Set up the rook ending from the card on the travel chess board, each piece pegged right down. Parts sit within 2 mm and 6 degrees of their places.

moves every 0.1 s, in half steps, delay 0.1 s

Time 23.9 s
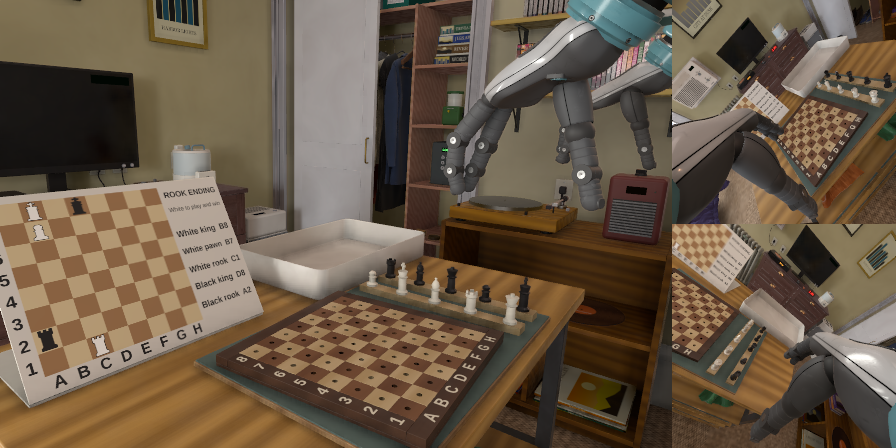C513 R599514425500600500433500574096t515488623i521606624m504606625e673479452 L542516354500600500567500426096t515512623i521394624m504394625e557512278

hold
B504501494
B513503479
B522505464
B527505457
B524505463
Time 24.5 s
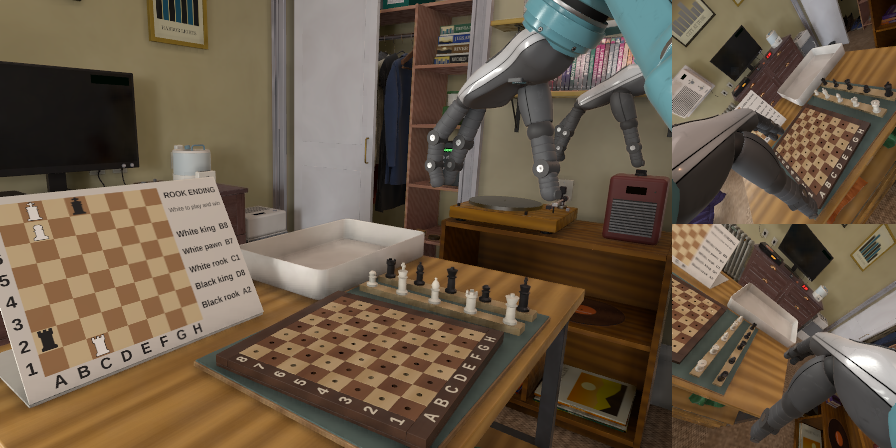C513 R601515438500600500440500580096t515488623i521606624m504606625e677479457 L537517373500600500560500420096t515512623i521394624m504394625e545512295

B513503479
hold
hold
hold
hold
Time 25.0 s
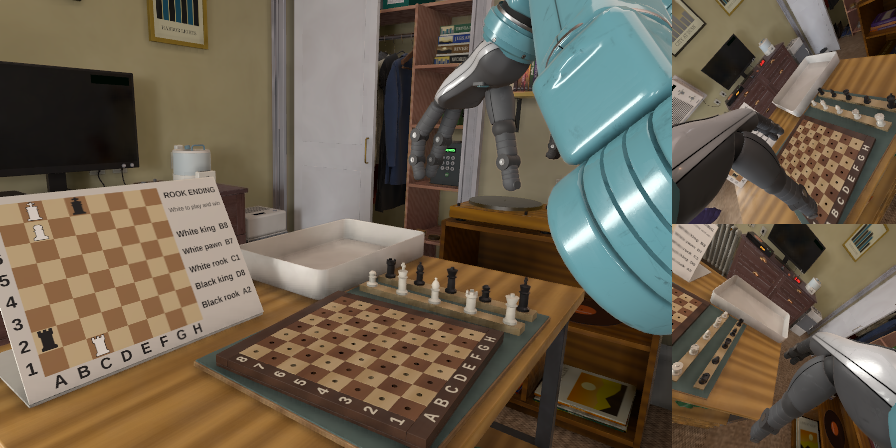C513 R602514443500600500443500582096t515488623i521606624m504606625e679479459 L536516380500600500557500418096t515512623i521394624m504394625e541512302

hold
hold
R503500510500502500500 L499504510t500497501i500503501m500503500
R508500521500506500500 L494512522t500492501i500508501m500509500
R510500525500508500500 L491520537t500488501i500511501m500512500
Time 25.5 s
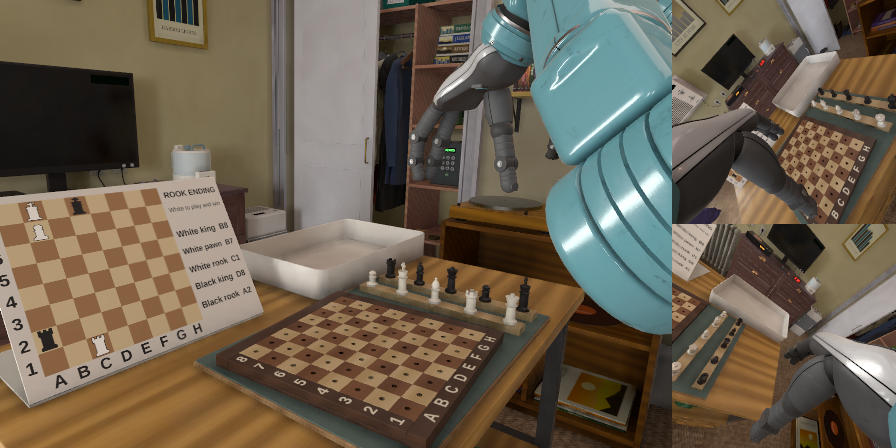C513 R603514445500600500445500583096t515488623i521606624m504606625e680479460 L536518382500600500557500418095t515509624i521399625m504398625e541511303

R510500523500506500500 L490526549500502500500t500488500i500512500m500512500
R505500514 L487532561t500489500i500511500m500512500
L484538571t500488500i500511500m500512500
R500500500 L484540575t500487500i500511500m500512500
L484540575502502500500t500488500i500511500m500512500
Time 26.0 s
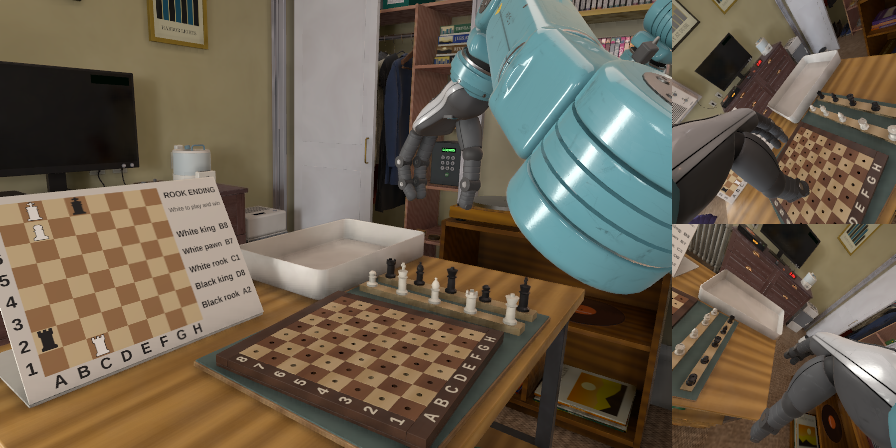C513 R604514448500600500447500585096t515488623i521606624m504606625e681480461 L532526399500600499556499417056t515489625i521418626m504418625e537508313

L484540575t500490500i500512500m500512500
L484540575t500491500i500512500m500512500e492484551
L484538575502502502500t500491500i500506500m500507500
L484538575t500492500i500506500m500505500
L484540575t500496500m500503500
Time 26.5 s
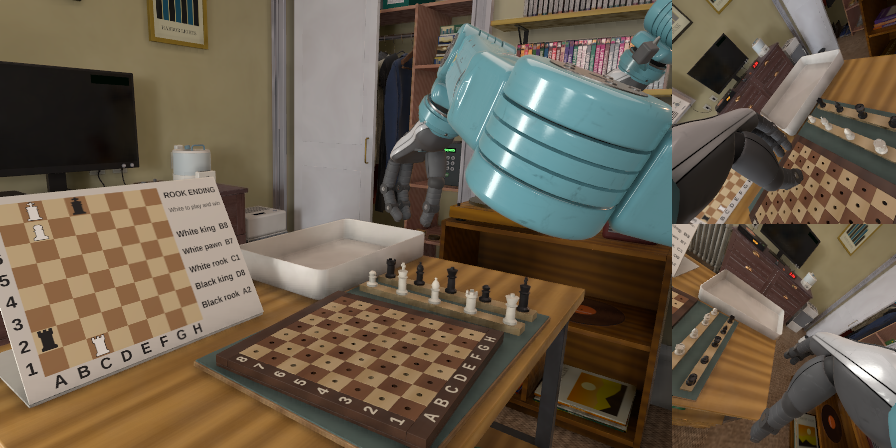C513 R604514448500600500447500585096t515488623i521606624m504606625e681479461 L528536417500600500555500416029t515476625i521431626m504432625e535505324

L484540575t500500499i500502500m500501500
L484540575500502500500t500495499i500504499m500503499
L484538575t500498500i500501500m500501500
L484538575t500498500i500503500m500501500
L484540573t500501500i500499500e509504565
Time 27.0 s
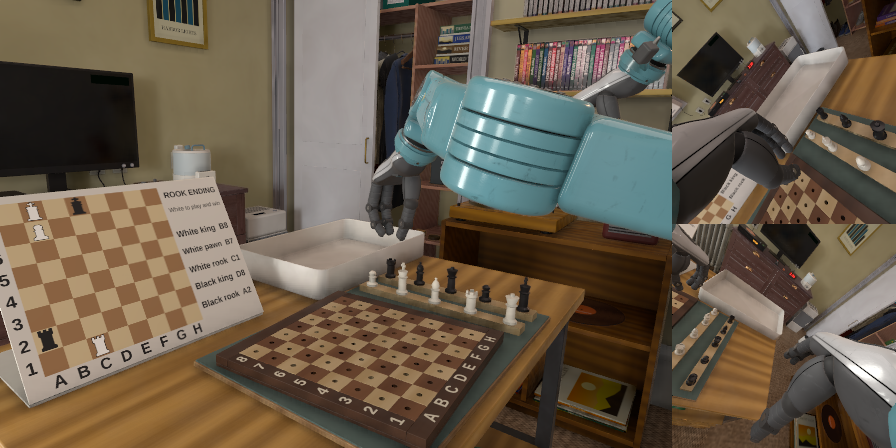C513 R604514448500600500447500585096t515488623i521606624m504606625e681479461 L523548439501600499554499416020t515471624i521436626m504435625e535507346

L484540573502502502500
L484538571
L487540563
L488538551
L491530533
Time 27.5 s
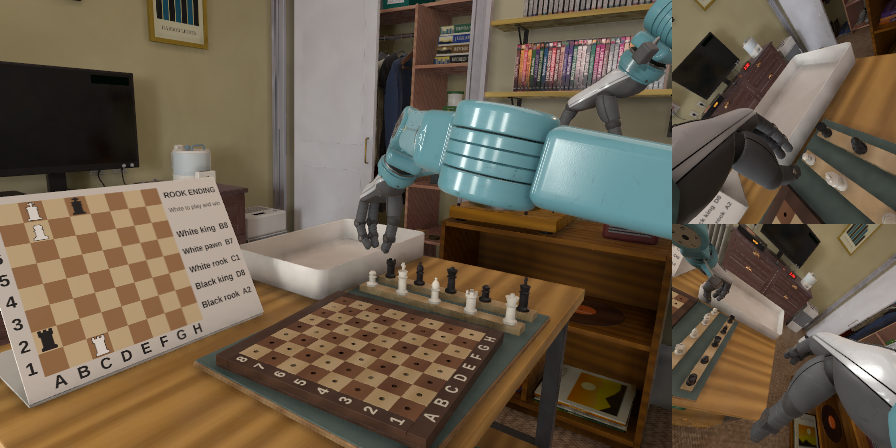C513 R604514448500600500447500585096t515488623i521606624m504606625e681479461 L520558456500600499553499415021t515471624i521435625m504435625e538511363

L497522518
L499514508
L500508502
L500504500
hold
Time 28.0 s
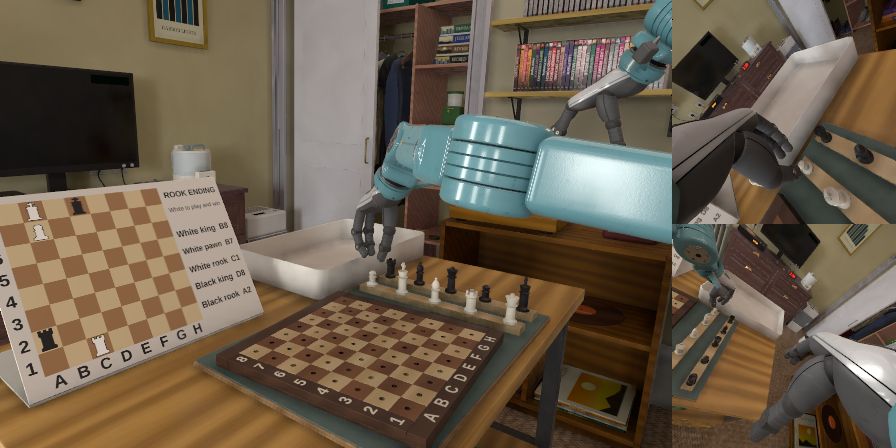C513 R604514448500600500447500585096t515488623i521606624m504606625e681479461 L519562459500600500553500415021t515471624i521435625m504435625e539513365

hold
hold
L498512500
L498526502
L498534502
L500534502t500498500i500502500m500503500
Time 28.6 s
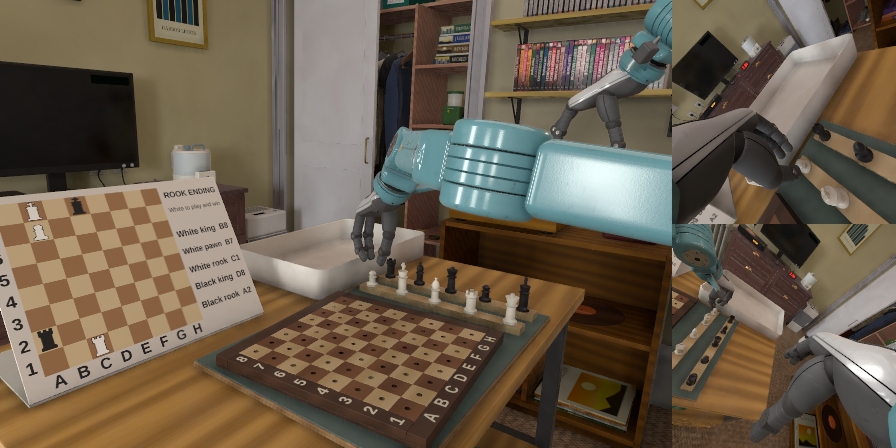C513 R604514448500600500447500585096t515488623i521606624m504606625e681479461 L519566459500600500553500415021t515471624i521435625m504435625e539515366

L500530500t500496500i500505500m500505500
L500524500m500505500
L500514500t500497500i500505500m500505500
Lt500497500i500505500m500505500
Lt500497500i500505500m500505500
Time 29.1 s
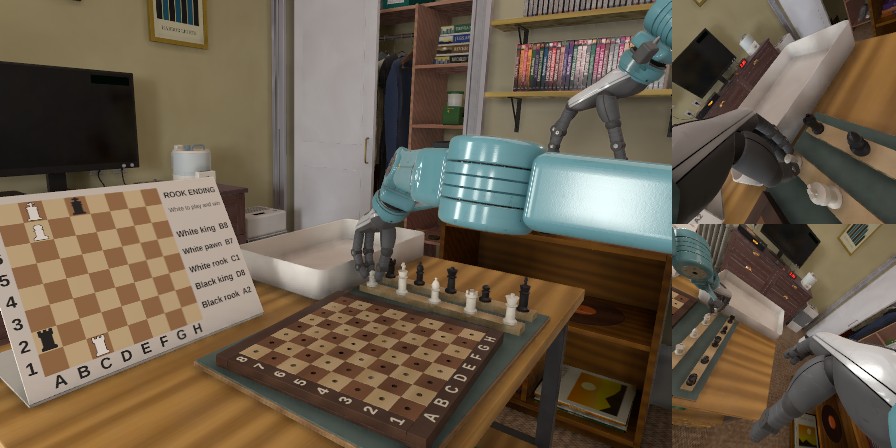C513 R604514448500600500447500585096t515488623i521606624m504606625e681479461 L519572459500600500553500415012t515468624i521440625m504441625e539517366

Lt500497501i500505500m500505500
Lt500501501i500500499m500505500
Lt500498499i500503499m500501499
L500494500t500493497i500505498e500492498
L500486500t500491497i499506498m500501498e502484500
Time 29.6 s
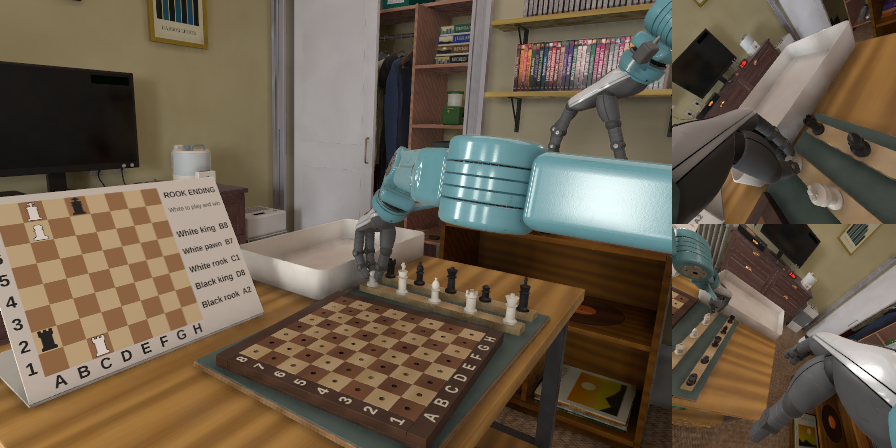C513 R604514448500600500447500585096t515488623i521606624m504606625e681480461 L519571459500600500553500415006t516466624i521444625m504446626e539517366

L500476500t500494498i499505498e502484498
L500470500t501494498m500503499
L500474500i500505498
L500478500
L500486500t501493498i500506498
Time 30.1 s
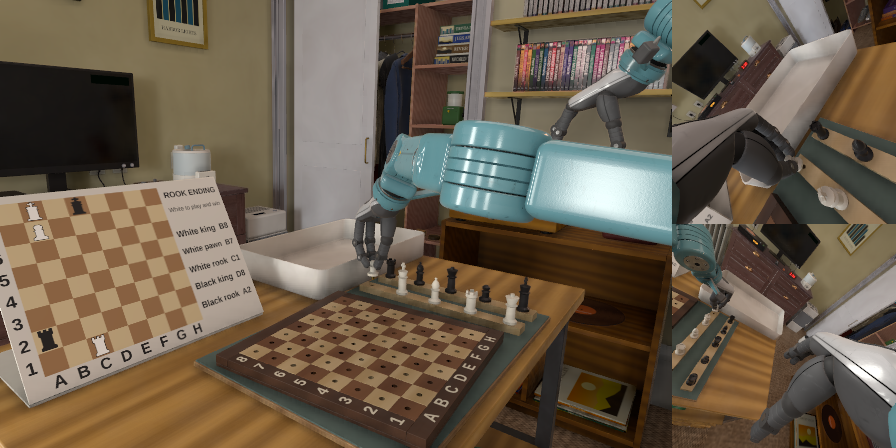C513 R604514448500600500447500585096t515488623i521606624m504606625e681479461 L519566459500600500553500415004t515465624i521445625m504446625e539514366

hold
L500498500
hold
L500500498t501492498
L493500485
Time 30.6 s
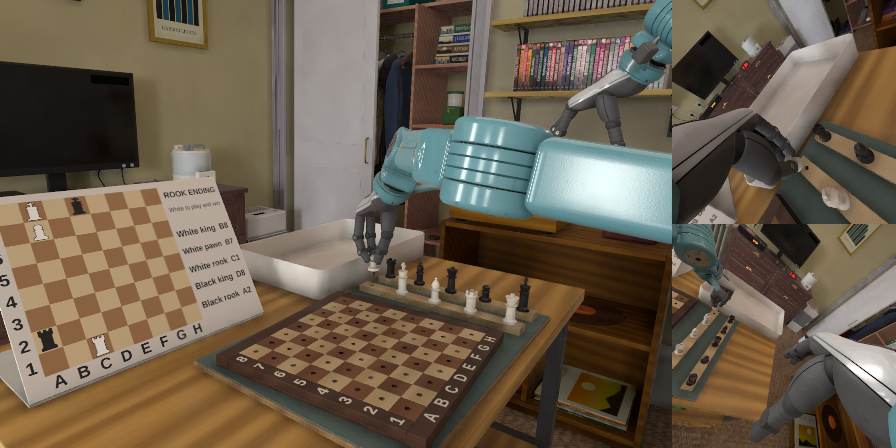C513 R604514448500600500447500585096t515488623i521606624m504606625e681479461 L519564459500600500553500415004t515465624i521445625m504447625e539513366

L485500469i499506498
L472500446t502492498
L462500425i499507498
L455500410
L454500406t501491497e483502410
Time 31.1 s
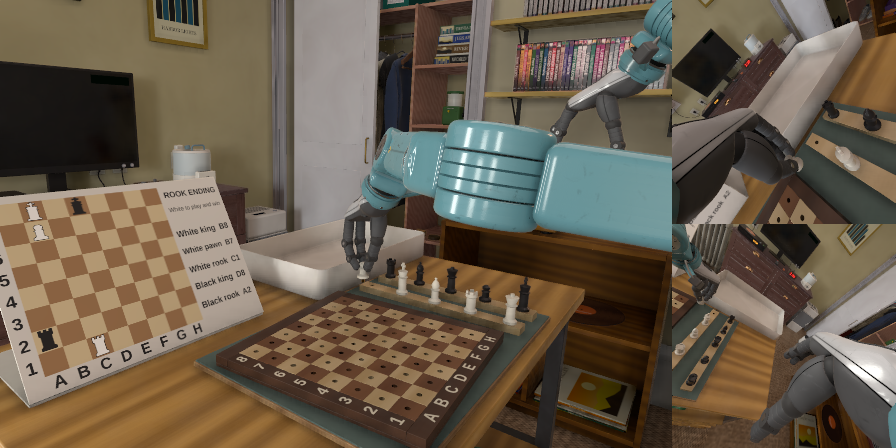C513 R604514448500600500447500585096t515488623i521606624m504606625e681479461 L512564446499600500553500415003t516464624i521445626m504447625e535514355

L452500404e489502413
L452500404e495506413
L452498402
L452500402
L452500404
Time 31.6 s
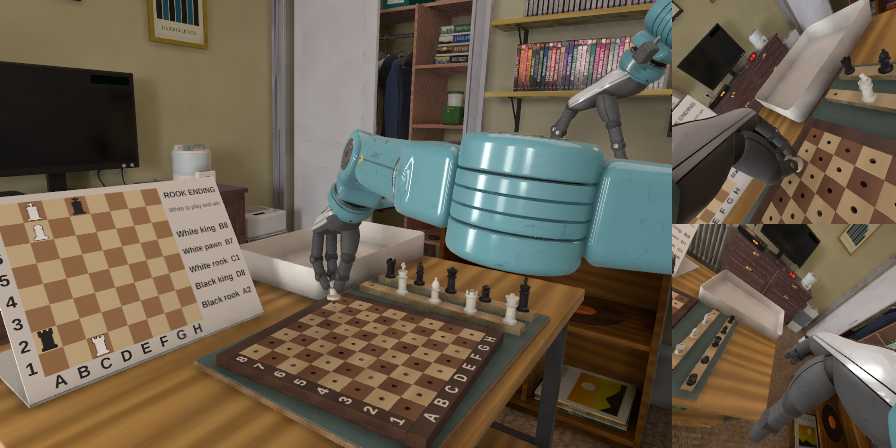C513 R604514448500600500447500585096t515488623i521606624m504606625e681480461 L498563417499600500553501415003t515464624i521445626m504447625e533516327

L454500404
L455502408
L459506418
L469514441
L483518466
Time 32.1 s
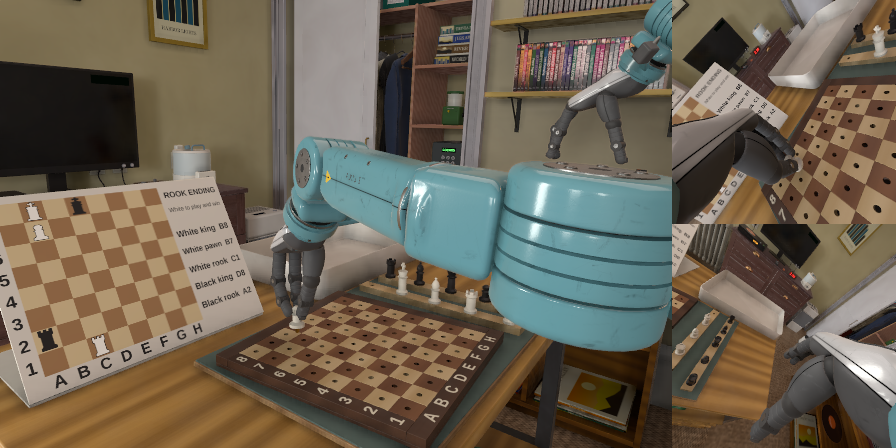C513 R604514448500600500447500585096t515488623i521606624m504606625e681479461 L487565395500600500553500415003t515464624i521445626m504447625e536520312

L491516485
L496510496
hold
L502502502
hold
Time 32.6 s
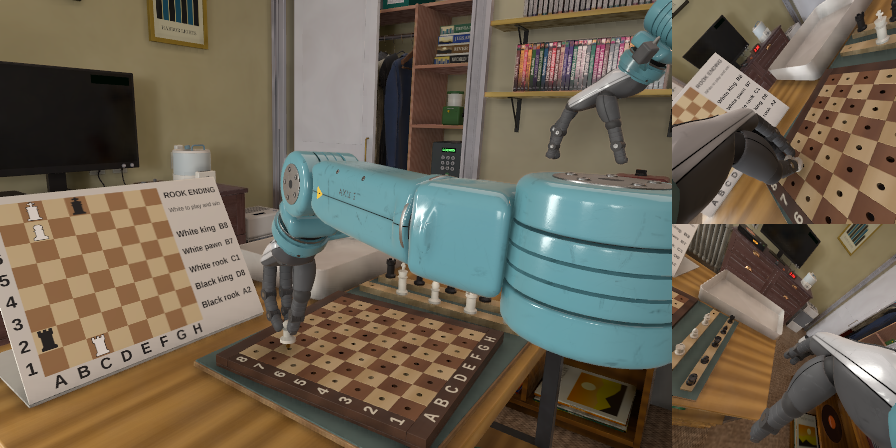C513 R604514448500600500447500585096t515488623i521606624m504606625e681479461 L486567393500600500553500415003t515464624i521445626m504447625e536520311

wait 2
L500500502
L502500504
hold
L500502502
L500504500
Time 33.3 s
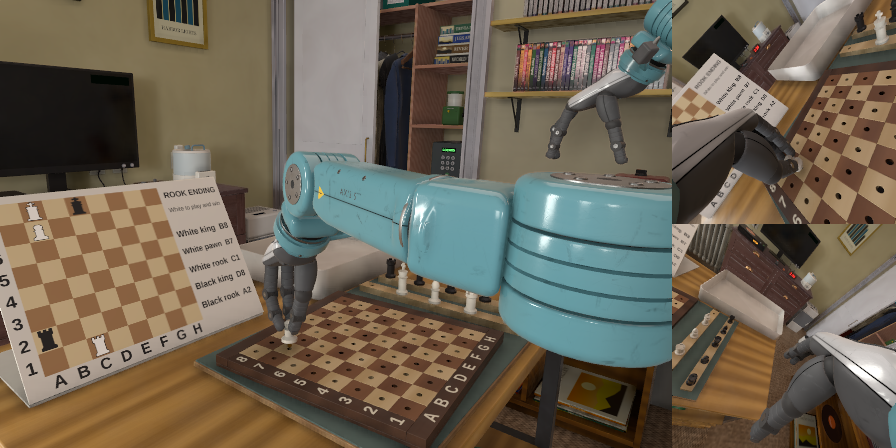C513 R604514448500600500447500585096t515488623i521606624m504606625e681479461 L486567394500600500553500415003t515464624i521445626m504447625e536520312

L500506500
L502510496
L502512494
L502510496
Li499508497
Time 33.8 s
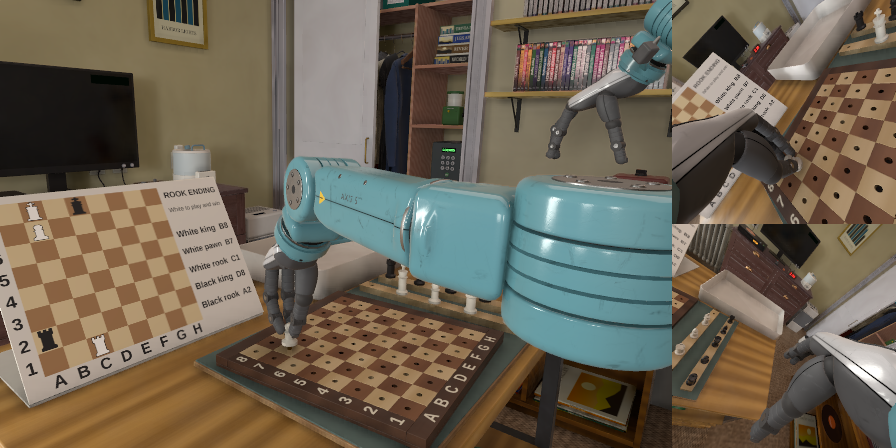C513 R604514448500600500447500585096t515488623i521606624m504606625e681479461 L487569394499600501553501415003t515464624i521445626m504447625e536521311

hold
hold
L500512496
L500516496
L500518494
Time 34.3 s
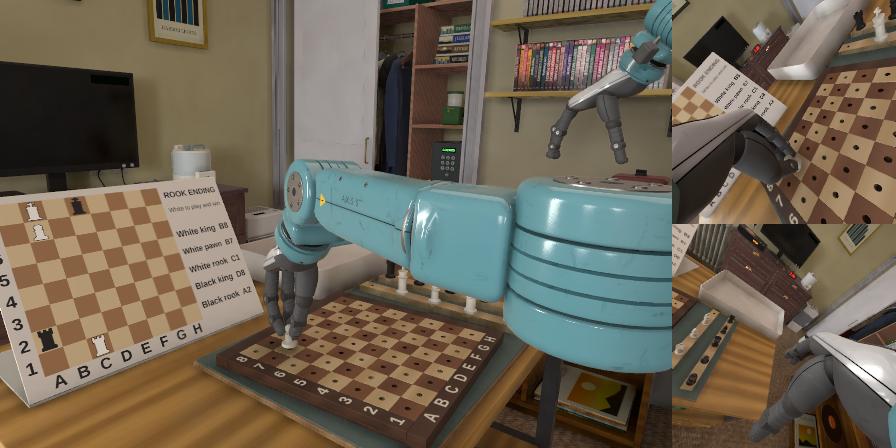C513 R604514448500600500447500585096t515488623i521606624m504606625e681479461 L487569394499600501553501415003t515464624i521445626m504447625e537521311

L500518494
L502516496
hold
hold
L500516496
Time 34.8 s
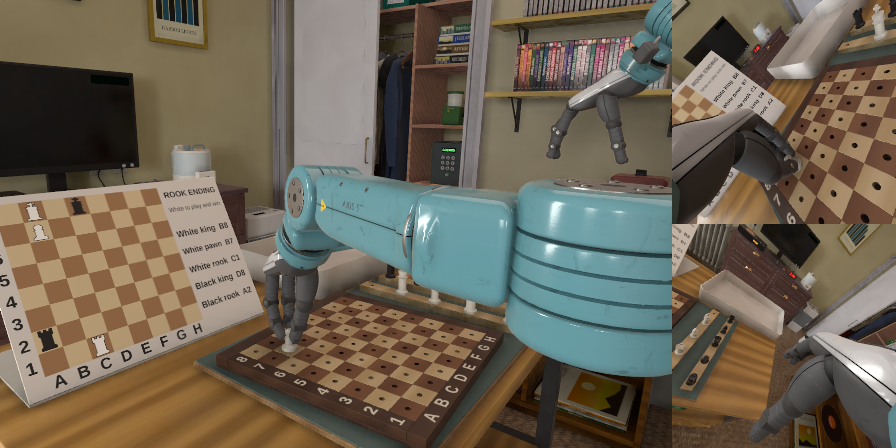C513 R604514448500600500447500585096t515488623i521606624m504606625e681479461 L487570394499600501553501415003t515464624i521445626m504447625e537521311

L500520496
L500524496
L500526496m500500501
hold
L502526494t500495499i500504499m500501500
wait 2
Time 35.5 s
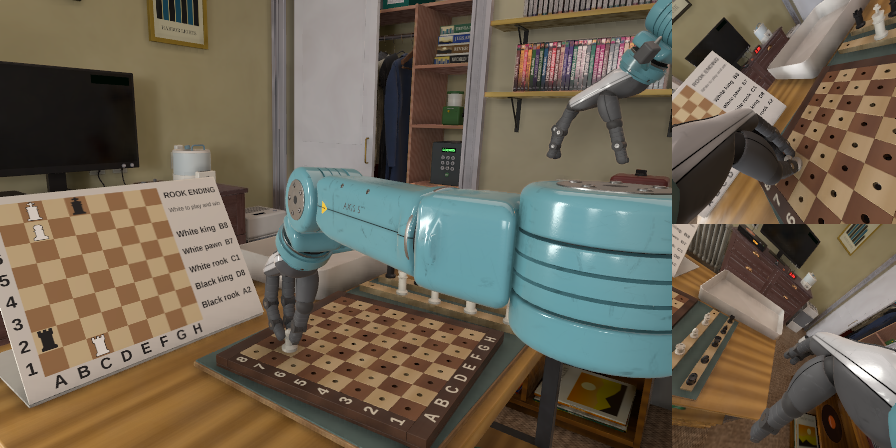C513 R604514448500600500447500585096t515488623i521606624m504606625e681480461 L487571394498600502553502415004t515465624i521445626m504448624e537521310

L500522496t500496499i500503499
L500516496t500499499i500501499m500500501
L500510498t500501500i500499500m500499500
L500506500t500501500i500499500m500498500
L500500502t500502500i500498500m500497500
L500494502t500503500i500497500m500497501
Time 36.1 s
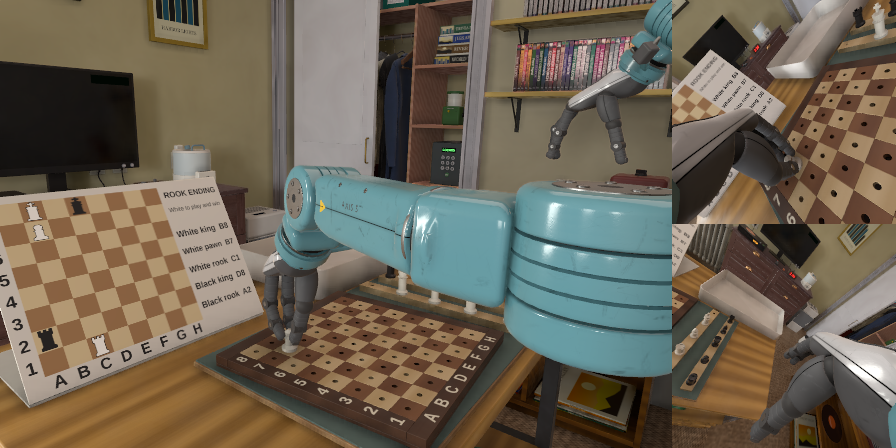C513 R604514448500600500447500585096t515488623i521606624m504606625e681480461 L487571394499600500553501415006t515466624i521444626m504447624e536521311

L500492502t500506500i499492500m500491501
L500490500t500503500i500495500m500494500
L500484500t500506500i500492500m500491500
L502476502t500504501m500494501
L513472517t500502501m500495501
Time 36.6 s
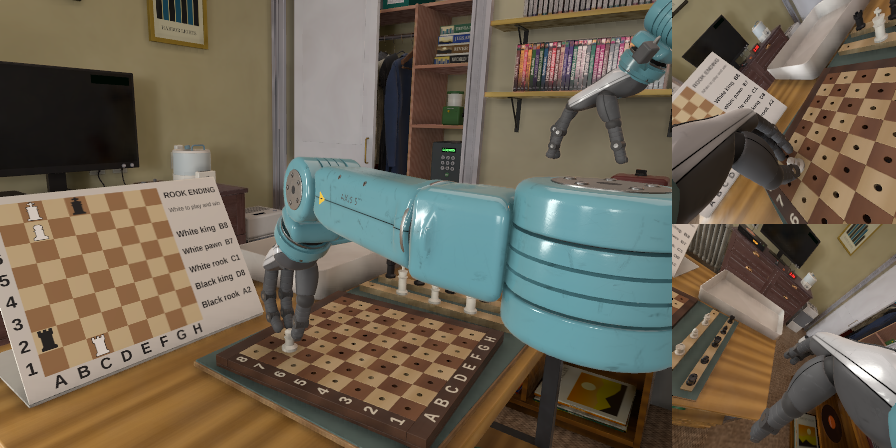C513 R604514448500600500447500585096t515488623i521606624m504606625e681479461 L487568394500600500553500415019t515472624i521436625m504438624e536521311

L527472534500502500500i500499500e495486516
L544476554e492482527
L557480569500502500500e491484535
L564484578500504500500e490486543
L566484580500506500500e490486551
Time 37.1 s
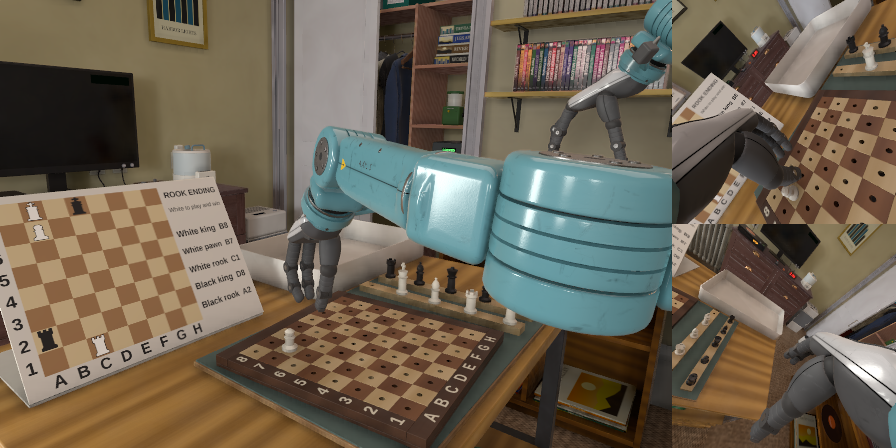C513 R604514448500600500447500585096t515488623i521606624m504606625e681479461 L497561407500600500552500415026t515474625i521433625m504433625e534517319

L566484580e491484557
L564486580500504498500e493486560
L564486580502506498500e497480562
L564486578e501480566
L566484578500504500500
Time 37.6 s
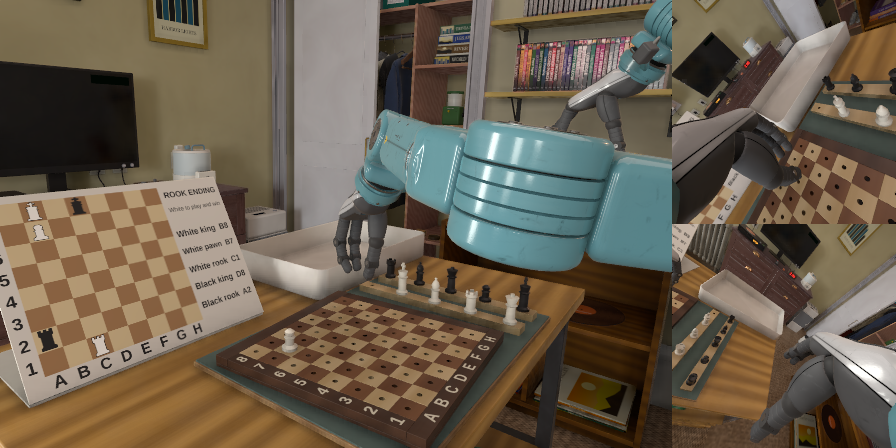C513 R604514448500600500447500585096t515488623i521606624m504606625e681479461 L514557428500600500548500412026t515474625i521433625m504433625e533512335

L566488578500504500500
L558492575
L551494564500502500500
L538504545
L522512526
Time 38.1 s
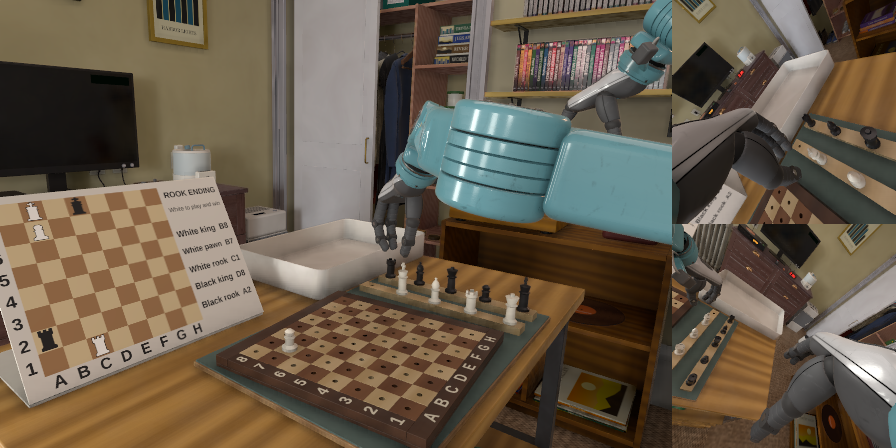C513 R604514448500600500447500585096t515488623i521606624m504606625e681479461 L530554446500600500546500411026t515474625i521433625m504433625e536510353

L509514511
L502508502e500496502
L500504500
hold
L500500500
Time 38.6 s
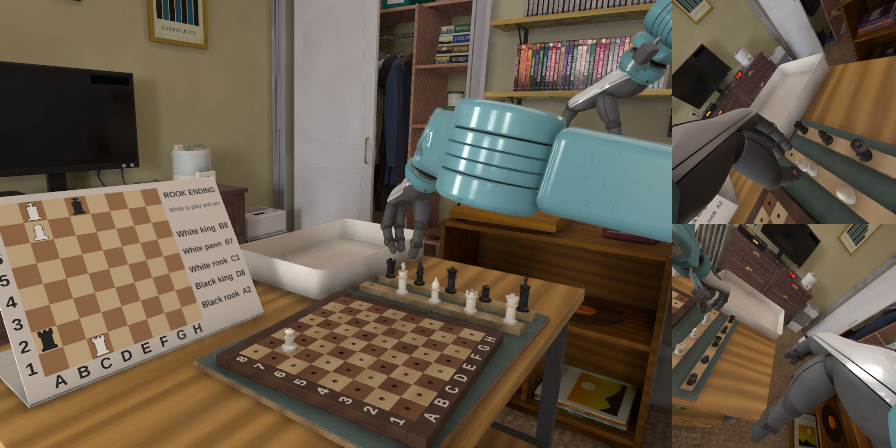C513 R604514448500600500447500585096t515488623i521606624m504606625e681480461 L532557449500600500546500411026t515474625i521433625m504433625e536509354

hold
hold
hold
L500512502
L500526504t500498500
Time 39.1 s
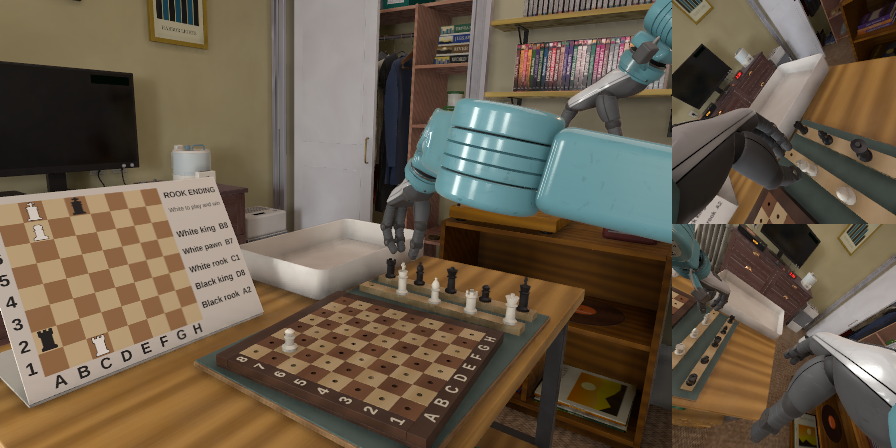C513 R604514448500600500447500585096t515488623i521606624m504606625e681480461 L532557449500600500546500411026t515474625i521433625m504433625e536510354

L500538502i500502500m500501500
L500542500t500496500i500503500m500503500
L500536500t500494500i500505500m500505500
L500528500t500494500i500505500m500505500
L500516500t500494500i500505500m500505500
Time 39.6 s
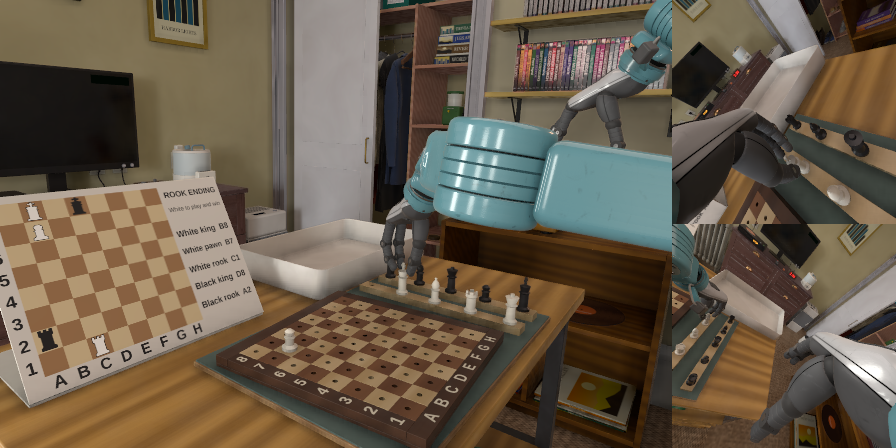C513 R604514448500600500447500585096t515488623i521606624m504606625e681480461 L532566449500600500546500411017t515468625i521437626m504437625e535514355

Lt500494500i500505500m500505500
L500500500t500494500i500506500m500505500
Lt500499499i500501500m500505500
Lt500495498i500503499m501501499
L500500500t501490497i500505498m501501499
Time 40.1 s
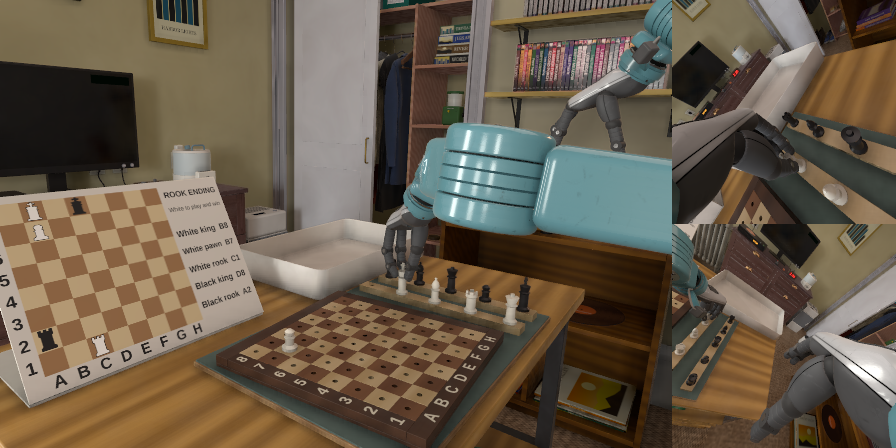C513 R604514448500600500447500585096t515488623i521606624m504606625e681480461 L532568449500600500546500411008t515465626i521441626m504442626e535514355

L500492500t501487496i500506497m500502498
L500484500t501490497i499505498
L500476500
L500472500t500492498
L500472500t499493498i500503499m501505498
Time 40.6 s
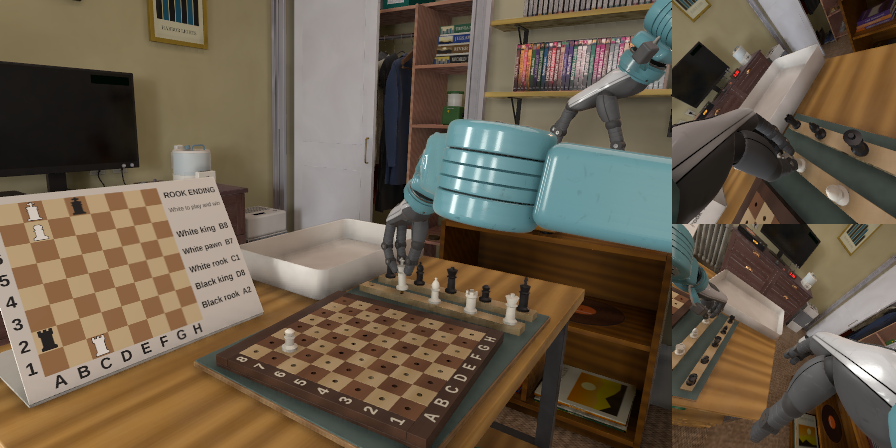C513 R604514448500600500447500585096t515488623i521606624m504606625e681480461 L532565449500600500546500411005t516462624i521443625m503440626e535513354

L500476500e502486498
L500486500e502488500
hold
Lt498497499i500499500m500505498
hold
